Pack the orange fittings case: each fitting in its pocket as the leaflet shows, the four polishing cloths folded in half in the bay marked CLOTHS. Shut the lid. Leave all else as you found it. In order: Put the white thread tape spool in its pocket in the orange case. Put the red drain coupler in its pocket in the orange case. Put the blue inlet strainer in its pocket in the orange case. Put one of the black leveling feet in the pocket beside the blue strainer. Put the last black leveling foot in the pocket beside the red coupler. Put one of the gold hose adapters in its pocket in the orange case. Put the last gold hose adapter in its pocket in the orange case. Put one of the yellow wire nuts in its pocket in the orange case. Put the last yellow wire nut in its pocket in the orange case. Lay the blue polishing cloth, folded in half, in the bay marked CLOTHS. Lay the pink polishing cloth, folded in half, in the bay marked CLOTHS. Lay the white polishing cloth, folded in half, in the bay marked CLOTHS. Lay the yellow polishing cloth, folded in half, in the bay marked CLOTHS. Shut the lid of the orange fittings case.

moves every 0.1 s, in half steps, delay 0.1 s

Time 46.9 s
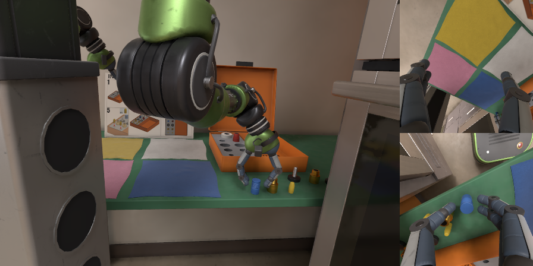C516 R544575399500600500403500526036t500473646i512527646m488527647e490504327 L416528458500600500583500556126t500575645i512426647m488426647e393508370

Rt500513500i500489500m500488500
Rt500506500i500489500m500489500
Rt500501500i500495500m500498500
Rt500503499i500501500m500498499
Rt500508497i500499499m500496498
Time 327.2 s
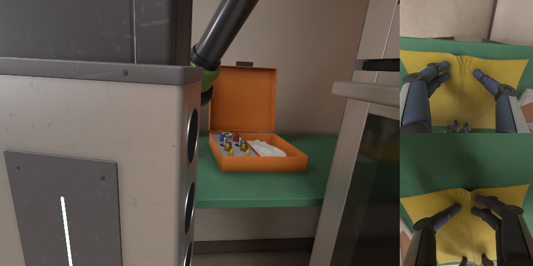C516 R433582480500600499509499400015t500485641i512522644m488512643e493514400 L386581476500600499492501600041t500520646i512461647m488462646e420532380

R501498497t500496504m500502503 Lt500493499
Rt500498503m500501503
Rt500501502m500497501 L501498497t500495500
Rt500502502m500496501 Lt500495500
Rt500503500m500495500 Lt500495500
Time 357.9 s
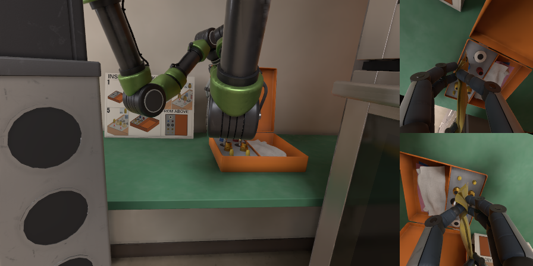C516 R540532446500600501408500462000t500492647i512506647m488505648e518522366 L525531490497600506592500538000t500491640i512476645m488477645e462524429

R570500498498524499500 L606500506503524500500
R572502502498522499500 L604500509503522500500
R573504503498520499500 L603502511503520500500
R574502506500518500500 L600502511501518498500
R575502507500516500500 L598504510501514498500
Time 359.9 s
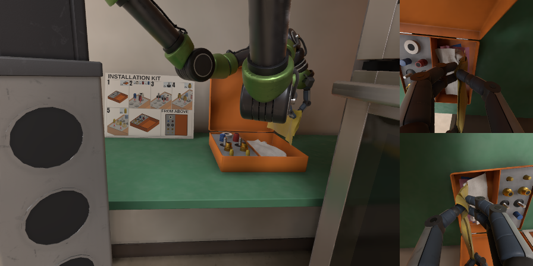C516 R584535450500600500401500490000t500492646i512506647m488505648e536514376 L582535497499600509599500511000t500491640i512476645m488477645e495498442

hold
R497498498 L498498499
R496498499 L497498500
hold
hold
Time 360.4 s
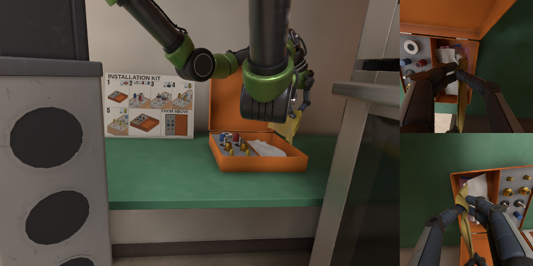C516 R584535450500600500401500490000t500492646i512506647m488505648e536514376 L582535497499600509599500511000t500491640i512476645m488477645e495498442

hold
hold
hold
hold
hold
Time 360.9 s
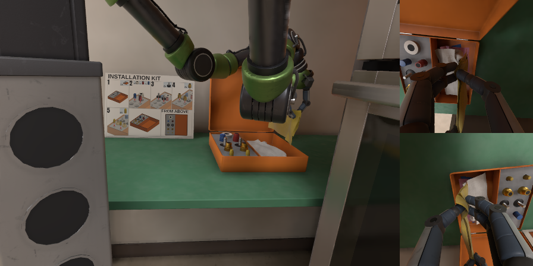C516 R584535451500600500401500490000t500492646i512506647m488505648e536514376 L582535497499600509599500511000t500491640i512476645m488477645e495498442

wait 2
R491500496502500501500 L492500497
R484502495 L484502495500500503500
R475504493 L476504495
R471506495500500503500 L474504495500500503500
R469508494 L471508495500500503500
R468510496499500504500 L471508495499500504500
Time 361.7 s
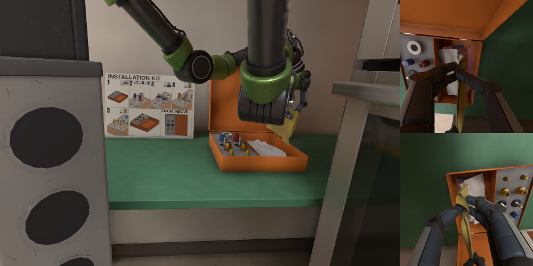C516 R580536450499600500401499490000t500492646i512506647m488505648e534516374 L578536497498600509599501511000t500491640i512476645m488477645e492501441

R466512495499500504500 L469510494499500504500
R466512495499500504500 L469512494499500504500
R465514493501500506500 L466516495499500504500
R466516495500500507500 L468516496500500507500
R466520495500500507500 L466520495500498507500
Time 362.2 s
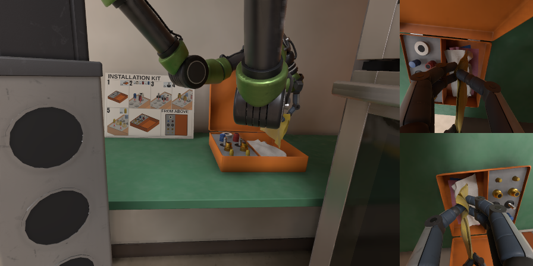C516 R573539449496600500401496490000t500492646i512506647m488505648e531518372 L572539496495600508599504511000t500491640i512476645m488477645e489505440

R466522495500500507500 L469520494498498509500
R466526495498500509500 L466524495498498509500
R468528496500500510500 L466528495499500512500
R471532495499500512500 L466534495499500512500
R472536494499500512500 L469536494500500513500
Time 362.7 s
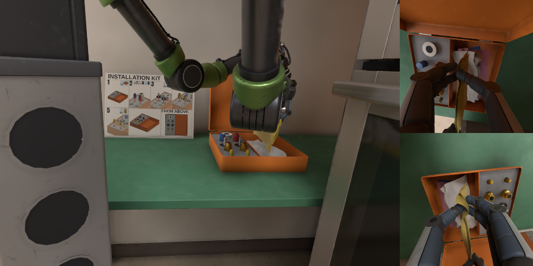C516 R566544449490599499401490489000t500492646i512506647m488505648e529519370 L565544495488599507599511511000t500491640i512476645m488477645e486508439

R476540495499500512500 L474540495499498512500
R481542495499500512500 L478540496500498510500
R485544496500500510500 L482542497498498509500
R488546496501500508500 L487544497500500507500
R491546498501500506500 L490542497500500507500
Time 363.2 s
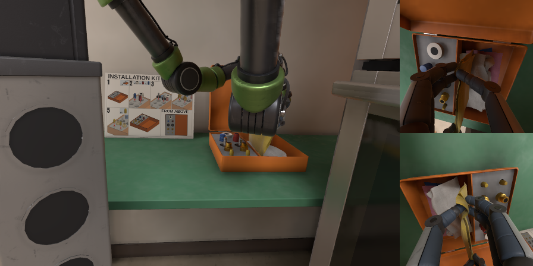C516 R562553448482598498402481490000t500492646i512506647m488505648e529520368 L560553495481598506597519512000t500491640i512476645m488477645e485509438

R497544498 L494538498
R508536499 L507530500502500501500
R520530500 L522526501501500498500
R533524503501500496500 L536520502501500496500
R540520503 L544518501500502493500
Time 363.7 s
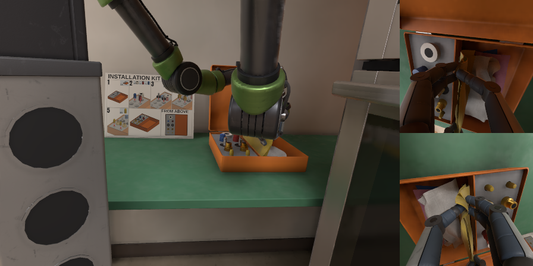C516 R563562448480598498403480490000t500492646i512506647m488505648e529521367 L561561495478597506597521512000t500491640i512476645m488477645e487507438

R543520503502500491500 L544518501502502491500
R540518500502500491500 L542516502503502490500
R536518502501500488500 L536516502501500488500
R532516501501500488500 L533516503501500488500
R532514501501500488500 L532516501501500488500
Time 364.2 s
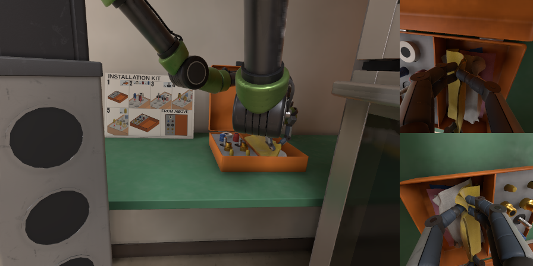C516 R572566449485599499402485489000t500492646i512506647m488505648e531520368 L571565496485599507598515512000t500491640i512476645m488477645e491503440

R530514500501500488500 L529516502501502488500
R529512502501500488500 L529516502501502488500
R526512502501500488500 L524516501501502488500
R524512501501500488500 L523516500501500488500
R522510501503500490500 L520514500501500488500
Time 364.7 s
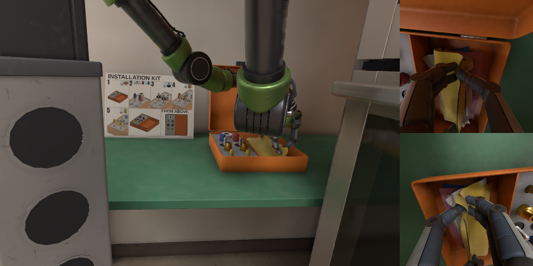C516 R578569450493600499401493489000t500492646i512506647m488505648e532520368 L577569496492599508599507511000t500491640i512476645m488477645e493501441

R520510500503500490500 L517514501502500491500
R516508499502500491500 L516512499502500491500
R511506498 L510508500
hold
hold
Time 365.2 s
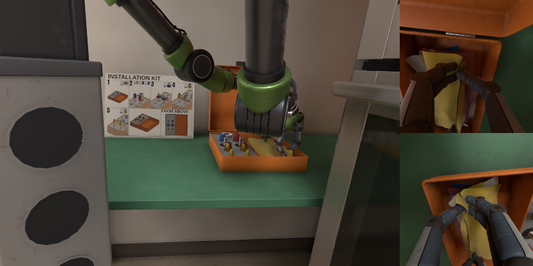C516 R582572450499600500401499489000t500492646i512506647m488505648e532520368 L581572497498600509599501511000t500491640i512476645m488477645e494499442

R498498499
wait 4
L498498496
hold
hold
hold
L497496498
hold
hold
hold
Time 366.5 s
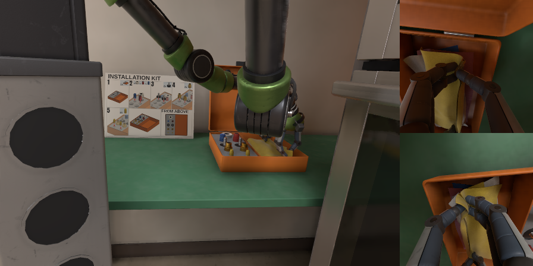C516 R582572450499600500401500489000t500492646i512506647m488505648e532520368 L581572497498600509599501511000t500491640i512476645m488477645e494499442

hold
L492498497500502500500
Rt500515493i500490495m500489494 L488498496t500503500i500506499m500505499
R496498499t500501497i500501498m500502497 L482498497t500519505i500503501m500502501
R491496498t500500498i500501499m500502498 L482496497t500529505i500500501m500500501
R488496499500502497500t500490499i500510499m500511499 L487496497500500497500t500528505m500498502
R488496499t500479500i500520500m500521500 Lt500517502m500498501
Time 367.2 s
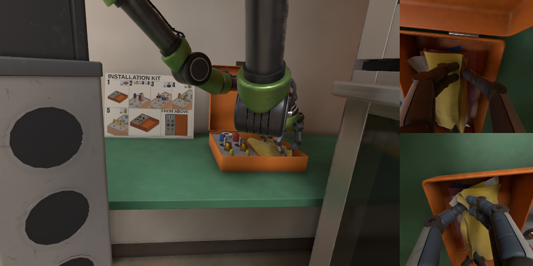C516 R582571450500600500401500489000t500491645i512508646m488507646e532520368 L579571497499600509599500510017t500512644i512478646m488479646e491503440

Rt500474500i500525500m500525500
Rt500483500i500517500m500517500
Rt500493500i500508500
R498496499 L501496498
R504488501 L504488498
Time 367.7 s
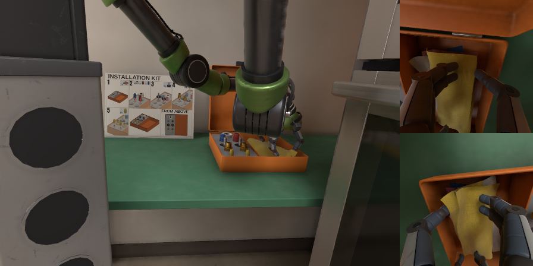C516 R581571450501600500400501490048t500466645i512532646m488532646e531520368 L578572496500600509599499510030t500524646i512477646m488477647e491503440

R510478503 L510476497497500500500
R513466503 L509464494
R510458503 L508454493496500499500
R509450502 L502448491496500499500
R507444498 L500444490496500499500
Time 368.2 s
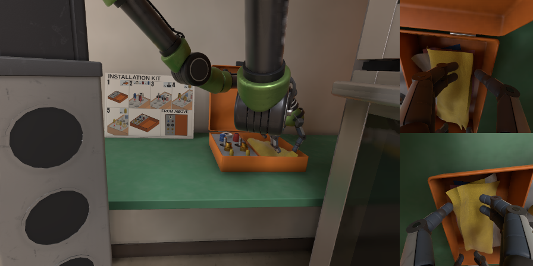C516 R583566451501600500401501490048t500466645i512532646m488532646e533519369 L580566496500600507599500510030t500524646i512477646m488477647e492502441

R502440497 L496442489494500501500
R496440495 L493442487494500501500
R489442494 L487442487494500501500
R482444494 L481442485496500499500
R476448492 L475446486496500499500
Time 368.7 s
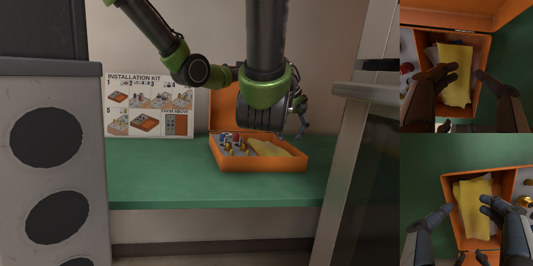C516 R583554451501600500401501490048t500466645i512532646m488532646e533518371 L579554494500600503599500510030t500524646i512477646m488477647e490504440

R472452491 L473450487496500499500
R472458491 L471458488
R473464492 L474464491497500500500
R480476493 L483478492
L491488496
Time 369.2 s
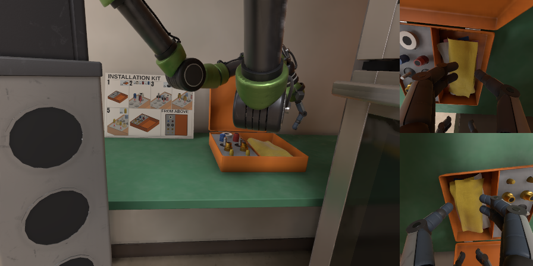C516 R577545449501600500401501490048t500466645i512532646m488532646e531518371 L574545491501600501599499510030t500524646i512477646m488477647e487507439

hold
hold
hold
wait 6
R498492499e502492504 L498492499e503490502
R498480499e502478504 L498480499e503478502
